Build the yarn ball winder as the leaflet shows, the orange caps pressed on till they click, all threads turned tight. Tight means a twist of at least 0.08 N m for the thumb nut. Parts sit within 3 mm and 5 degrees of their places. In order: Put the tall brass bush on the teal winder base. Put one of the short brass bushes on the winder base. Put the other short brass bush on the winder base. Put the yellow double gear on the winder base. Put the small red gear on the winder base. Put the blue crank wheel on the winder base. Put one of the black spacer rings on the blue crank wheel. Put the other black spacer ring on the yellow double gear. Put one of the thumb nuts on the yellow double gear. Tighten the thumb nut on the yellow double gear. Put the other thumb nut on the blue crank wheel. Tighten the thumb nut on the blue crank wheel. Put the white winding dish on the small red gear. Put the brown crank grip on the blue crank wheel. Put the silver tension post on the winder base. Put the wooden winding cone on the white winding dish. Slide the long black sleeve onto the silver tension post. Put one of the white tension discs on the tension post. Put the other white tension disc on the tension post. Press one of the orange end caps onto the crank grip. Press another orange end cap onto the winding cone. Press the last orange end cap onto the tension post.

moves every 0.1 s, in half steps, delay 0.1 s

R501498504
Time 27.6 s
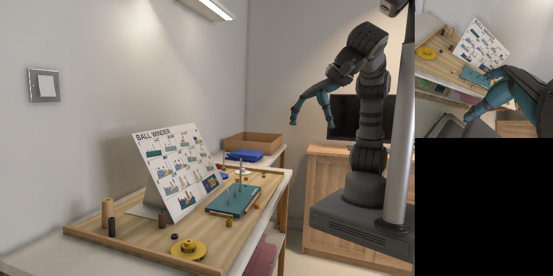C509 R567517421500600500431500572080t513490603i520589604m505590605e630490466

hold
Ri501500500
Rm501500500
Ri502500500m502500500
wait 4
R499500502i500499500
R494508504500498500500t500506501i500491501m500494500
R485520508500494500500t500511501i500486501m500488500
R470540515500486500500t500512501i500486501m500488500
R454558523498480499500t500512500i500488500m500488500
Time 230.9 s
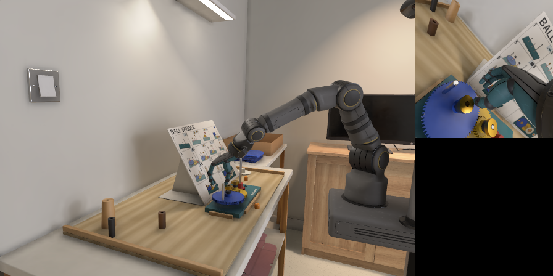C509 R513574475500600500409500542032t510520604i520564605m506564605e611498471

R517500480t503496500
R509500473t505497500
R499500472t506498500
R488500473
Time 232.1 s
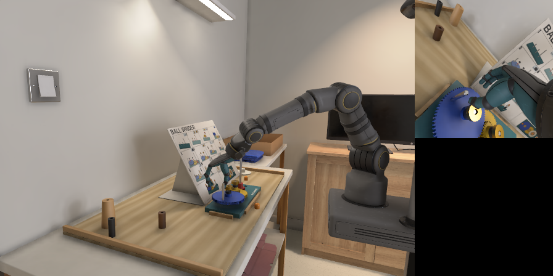C509 R510574471500600500409500542035t519516605i520564605m506564605e609501469

R523500520t493499500
R530500512t494496500
R530500499t496494500
R527500488t498493500
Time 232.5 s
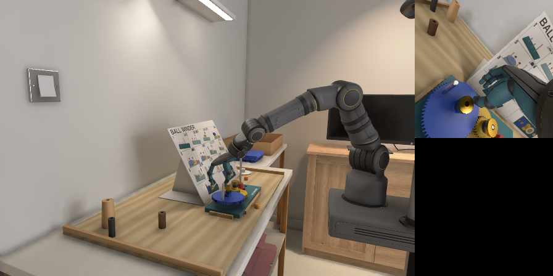C509 R513575476500600500409500542030t512522604i520564605m506564605e611498471

R520500479t500493500
R510500472t501493500
R502498475t503494501
Rt505497501
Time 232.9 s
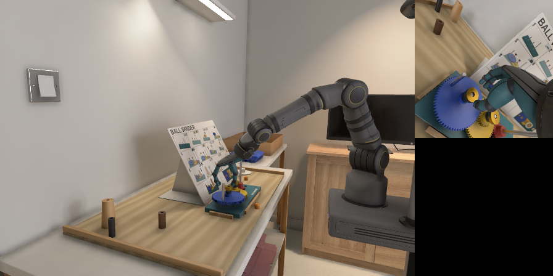C509 R517575472500600500409500541037t508515604i520564605m506564605e614497470

Rt506499501
Rt505502500
R499500502t503503500
Rt502504500
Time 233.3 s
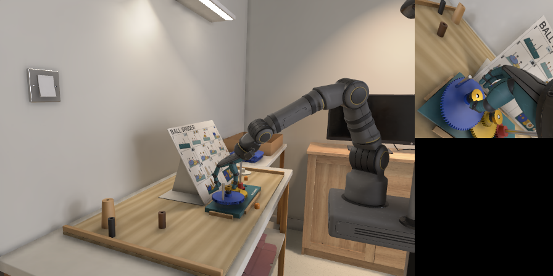C509 R517574470500600500409500542041t513511605i520564605m506564605e614497469

R494500498t501504500
R487500489t501505500
R479500489
R473500493t501506500
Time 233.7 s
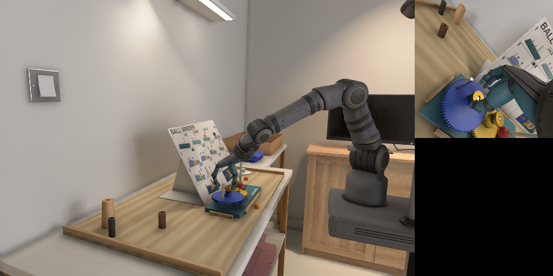C509 R516575469500600500409500542041t513511605i520564605m506564605e613498469

R471500505t500507500
R473498516t499508499
R480498527
R490500535t497505499
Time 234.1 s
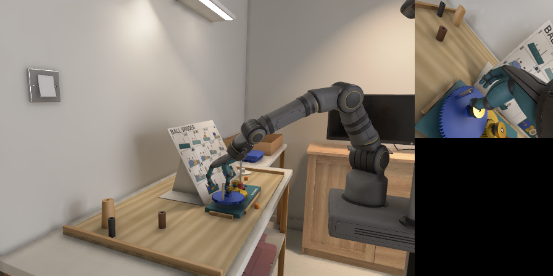C509 R511575469500600500409500542036t517515605i520564605m506564605e610500468

R503500535t495503499
R515500530t494500500
R523500520t495498500
R528500510t497496501
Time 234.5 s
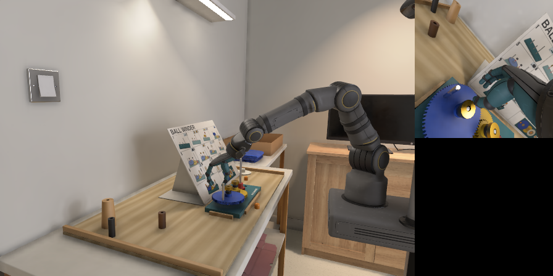C509 R511575475500600500409500542031t512520604i520564605m506564605e609500470

R528500499t499495501
R527498488t500493501
R520500479t501493501
R510498472t502493501
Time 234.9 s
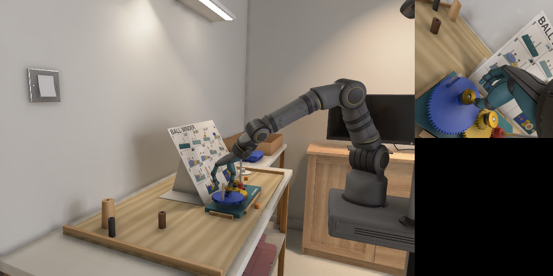C509 R516575474500600500409500542033t509518604i520564605m506564605e613497471

R497500472t504494500
R485500474t505497500
R477500482t506500500
R473500493t505503500
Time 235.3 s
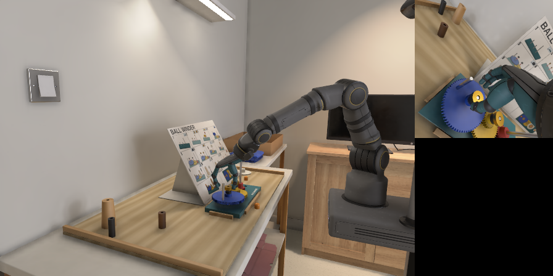C509 R516575469500600500409500541043t511509604i520564605m506564605e613498469

R471500505t504505500
R473500516t502507500
R481498525t500508500
R492498531t498508500
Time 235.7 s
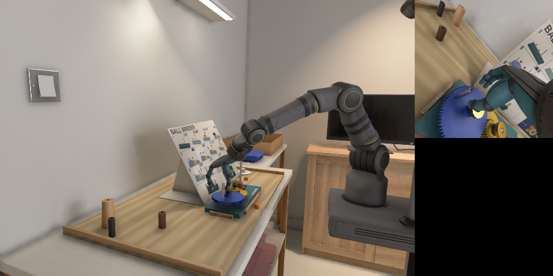C509 R511575469500600500409500542041t518511605i520564605m506564605e609500468

R504500533t495506499
R515500532t492504499
R524500523t491500500
R530500512t493497500
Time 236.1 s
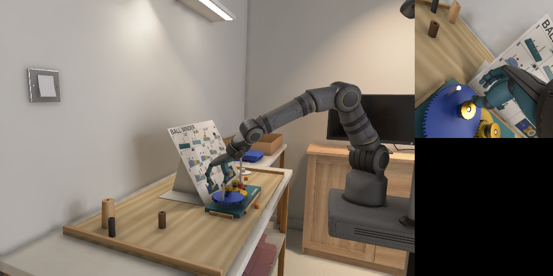C509 R511575475500600500409500542030t515521604i520564605m506564605e609500470

R530500499t495495501
R527500488t497493501
R520500479t500492501
R509500473t501493501
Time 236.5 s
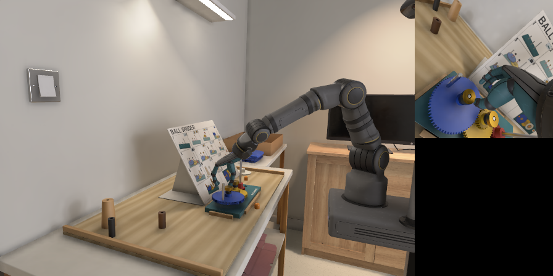C509 R516575474500600500409500542033t508519604i520564605m506564605e613497471

R497500472t504494500
R485500474t505496500
R491500482t507499500
R513498494
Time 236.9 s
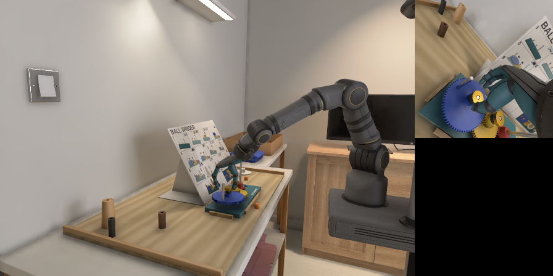C509 R516575469500600500409500541042t509509604i520564605m506564605e613498469

R525498502t505504500
R520498503t501504500
hold
Rt499502500
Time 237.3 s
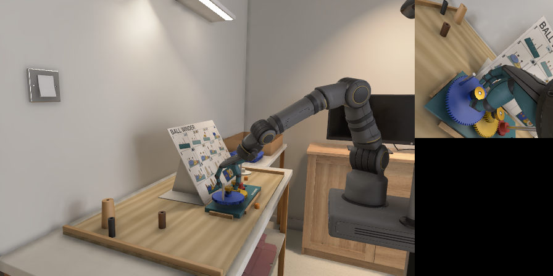C509 R519575469500600500409500542039t514513604i520564605m506564605e615496469

hold
Rt499501500
R496500505
R488500511
R482500511
R479500499
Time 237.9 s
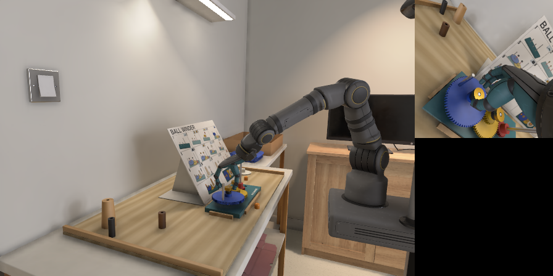C509 R518575469500600500409500542037t513514604i520564605m506564605e615497469

R475500492
R471500492t501504500
R468500496t501506500
R468498494t500508500
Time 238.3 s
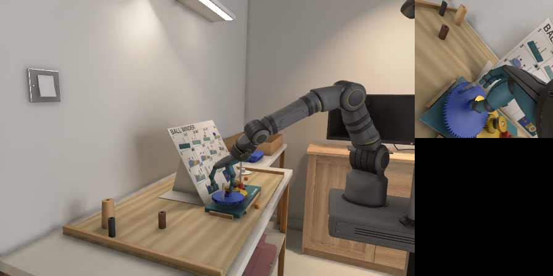C509 R513575468500600500409500542042t513510605i520564605m506564605e611499468

R487498489t499508500
R519500487
R543498498t500499500
R550498515
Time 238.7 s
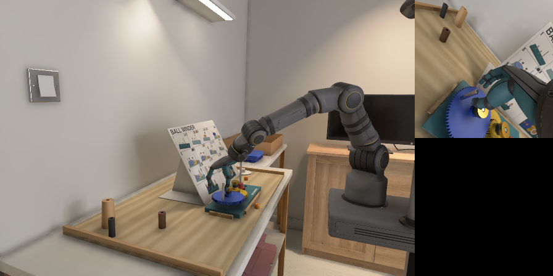C509 R513575466500600500409500542034t513518605i520564605m506564605e610501467

R539498523
R521500518
hold
hold
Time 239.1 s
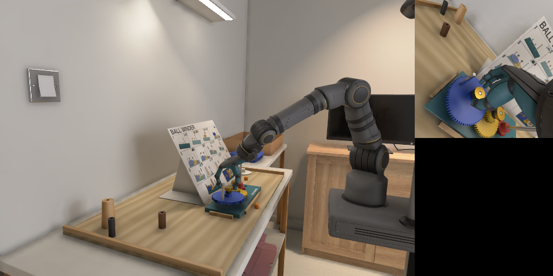C509 R519575469499600500409499542036t513515605i520564605m506564605e615497469

hold
R502500501499466497500
R504500501499430497500
R503500505500406500500
R501498504499400502500
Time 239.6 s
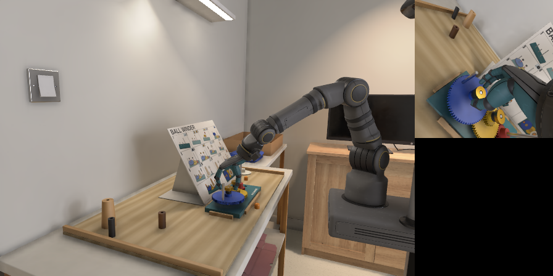C509 R519576468501600500403501524036t513515605i520564605m506564605e616495473

R499496504499400502500
R499494504499406502500
R497494501497434503500
R497494501
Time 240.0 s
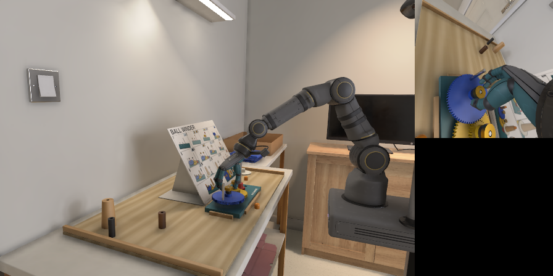C509 R520576469501600501407501462036t513515605i520564605m506564605e613496490

hold
hold
hold
R499504502t500503500i500497500m500497500
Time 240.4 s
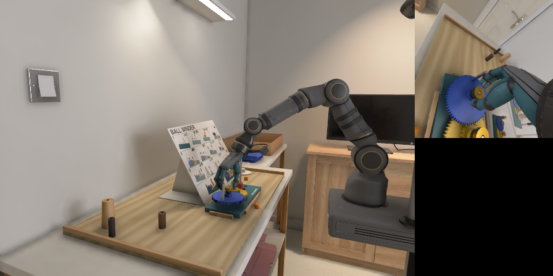C509 R519575469500600500414500450036t513515605i520564605m506564605e612497494

R499506502t500505500i500495500m500495500
Rt500505500m500495500
Rt500505500i500495500m500494500
Rt500505500i500495500m500494500
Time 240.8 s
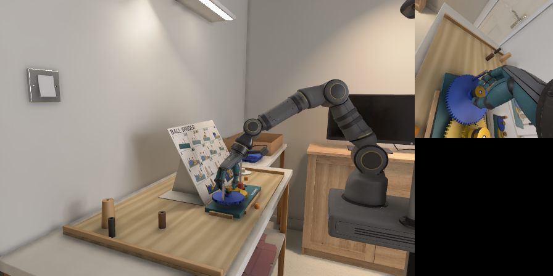C509 R519576469500600500414500450028t513519605i520560605m506560605e611497494

Rt500499500i500495500m500494500
Ri500495500m500494500
Ri500497500m500500499
Rt500509498i499498499m499497498
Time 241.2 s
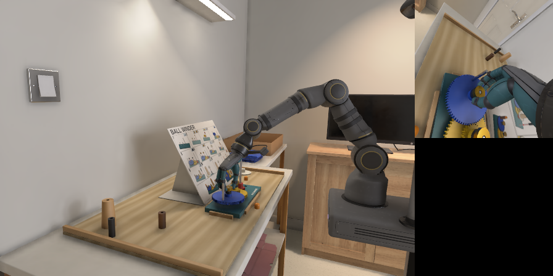C509 R519576469500600500414500450023t513518605i521554606m506554606e611497494

Rt501516496i499496498m499494497
Rt501517496i499494498m499493497
Rt501512497i499495498m500494498
hold
R500498500500504500500
R502500501501530498500i499495499
R502500501501560498500
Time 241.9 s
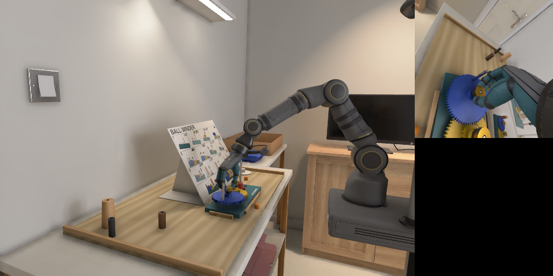C509 R519576469500600500413500450020t512521604i520555605m505554605e611497494

R502500501500580500500
R502500501500586500500t502513497i499493499m500493498
R500500500500586500500t502515496i499492498m500492497
R501498498500586500500t502516496
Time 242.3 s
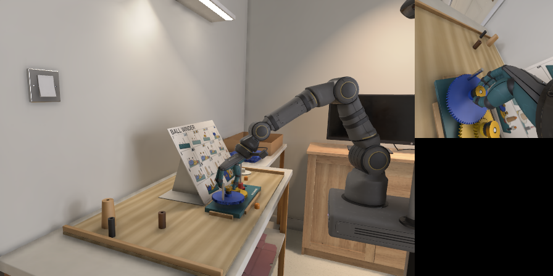C509 R519576469501600500400501492020t512522604i520555605m505554605e615495482

R500498500502586501500t503516496m499491497
R500498500502588501500
R500498500502588501500t506516496
R500498500502588501500
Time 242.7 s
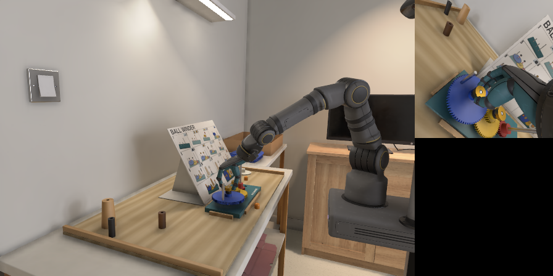C509 R519576469501600499411501545020t509522604i520554605m505555606e615497468

R501500503502588501500
R503500503502582501500t505515496m500489495
R503500503502556501500
R505500504501528498500
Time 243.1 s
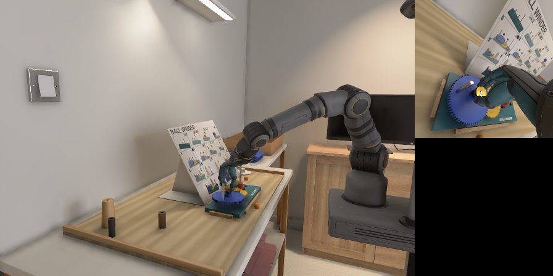C509 R519576468499600500447500585019t510523604i520552605m506557606e609505458

Rt508514496i498495498m498486494
hold
hold
Rt505507499i499498500m499493498
Rt500501500i501500500m501500500
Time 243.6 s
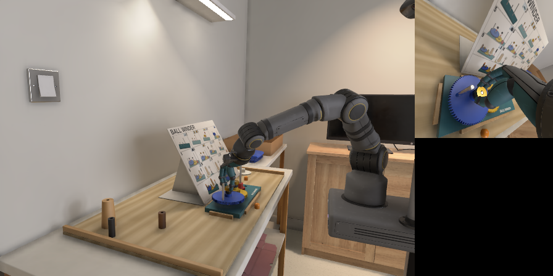C509 R518576468500600500457500590019t509523604i520552605m506557606e607507457

Rt500499500i500501500m501501500
Rt500498500i500501500m500501500
Rt500498500i499502500m500501500
R503500503t500497500i499502500m500502500
Rt502492500i500510500m500508499
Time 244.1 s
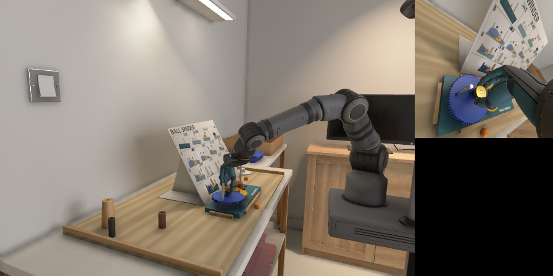C509 R519576469500600500458500591023t509521604i521555605m507560606e608507457

Rt503493500i499511500m499506499
Rt503495500
Rt502498500i499503500m499500500
Ri500499500
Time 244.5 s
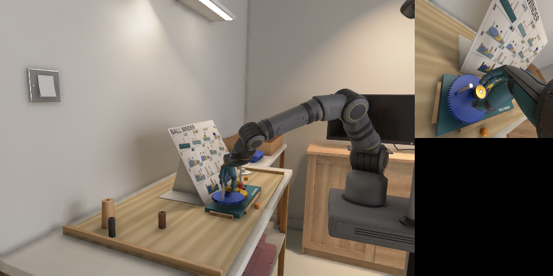C509 R519576469500600500458500591039t511514604i520566605m506566605e608507457

hold
Rt501500500i500499500
hold
R499492502
R499480502
R501466515499498502500
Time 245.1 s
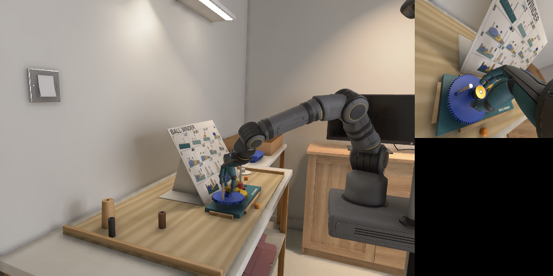C509 R519575469500600500458500591039t513514604i520565605m506565606e608507457

R502458539499496502500
R505458573497492503500
R507466606496488505500
R507474631496484507500
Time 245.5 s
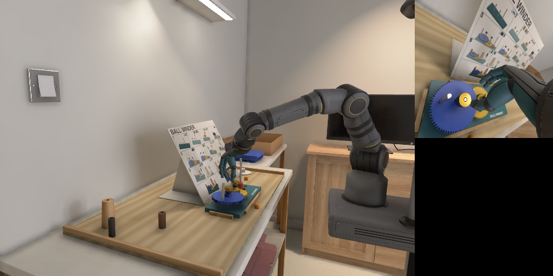C509 R519568477499600499455500589039t513514604i520565605m506565606e610503461

R508478640495482509500
R510480640495482509500
R512482641495484509500
R516482640496484507500
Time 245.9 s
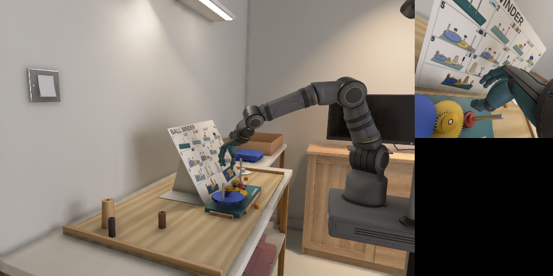C509 R521564502494600495445501583039t513514604i520565605m506565606e615496472

R521484640496482507500
R531486641495480509500
R538488639492476510500
R547490636490472511500
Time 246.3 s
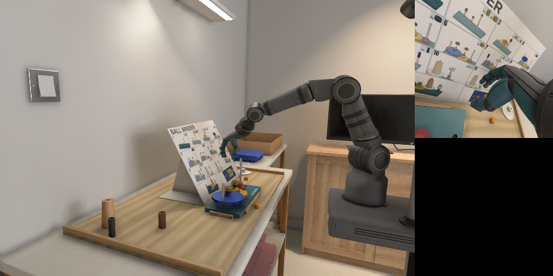C509 R525562528490599490435501576039t513514604i520565605m506565606e617493483

R552492634488470511500
R559494634488470511500
R561496632489472509500
R563498633488470511500
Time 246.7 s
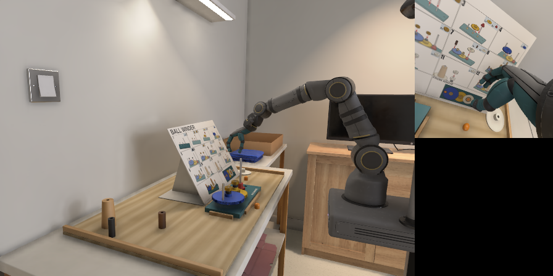C509 R534560552487597480422502563039t513514604i520565605m506565606e620493497

R562504630488468511500
R560522623488470511500e484554598
R554550611491476509500
R540576583494484506500
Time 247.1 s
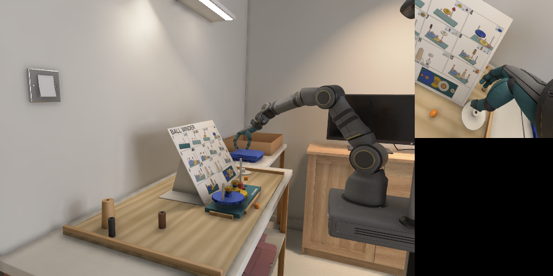C509 R545562575485594470412501547039t513514604i520565605m506565606e619500514

R523594546
R508588515
R502568501
R500538500
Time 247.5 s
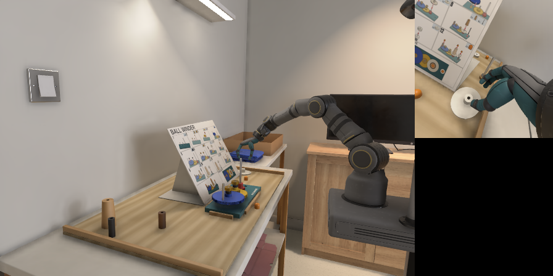C509 R549578584485593467409500542039t513514604i520565605m506565606e617510525

R500518500
R500504500
hold
hold
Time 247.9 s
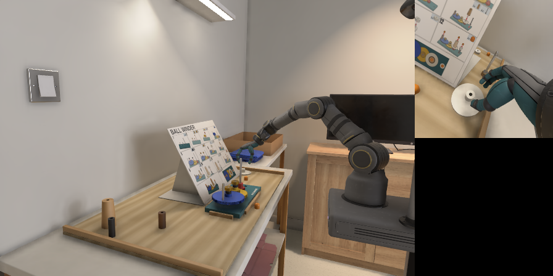C509 R549582584485593468409500542039t513514604i520565605m506565606e616511526

hold
Rt500502500i500498500m500498500
Rt500504500m500497499
Rt500502500m500498500
Rt500505499i500497499m500497499
Rt500499500i500499500m500501500
Rm500501500
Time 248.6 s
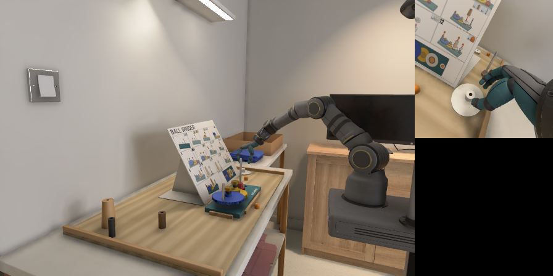C509 R549582584485593468409500542032t513518604i520562605m505562605e616511526

Ri500501501
hold
R498502499
R495510496
R492522493
R491534489
